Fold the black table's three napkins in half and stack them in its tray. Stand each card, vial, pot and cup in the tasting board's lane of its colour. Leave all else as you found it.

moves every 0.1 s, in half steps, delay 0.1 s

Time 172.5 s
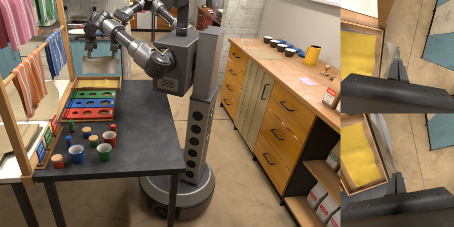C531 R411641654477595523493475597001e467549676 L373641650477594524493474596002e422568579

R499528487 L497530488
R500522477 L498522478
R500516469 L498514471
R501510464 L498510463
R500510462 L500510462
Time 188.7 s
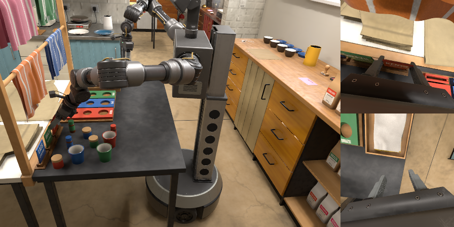C531 R435638640490599499452496587060e466553695 L373662485434574492488500599070e456582448

L500480500
L500478500
L500480500
L500484500
L500488500
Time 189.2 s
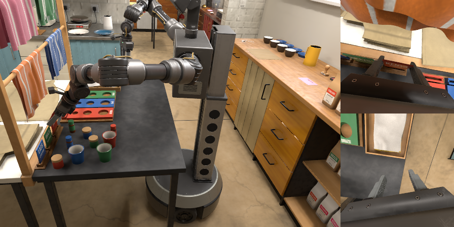C531 R435638640490599499452496587060e466553695 L373657485434574492488500599070e457579448

L500492500
hold
hold
hold
L503492508
L505484516
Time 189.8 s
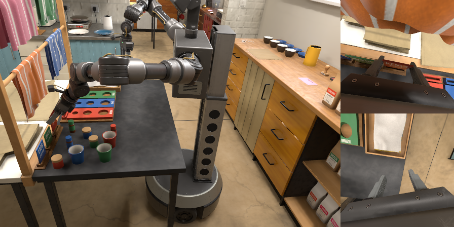C531 R435638640490599499452496587060e466553695 L373655485434574492488500599070e457578448

L506478532e489478521
L504480547e481476533
L500486564e470482547
L497496570500498500500e466488554
L494500574e463492561
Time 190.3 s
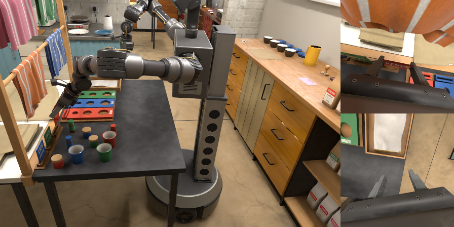C531 R435638640490599499452496587060e466553694 L374651495433574492488500599070e454574454

L494500574e463492565
L496500573e468492562
L496500573
L495506564
L495512553
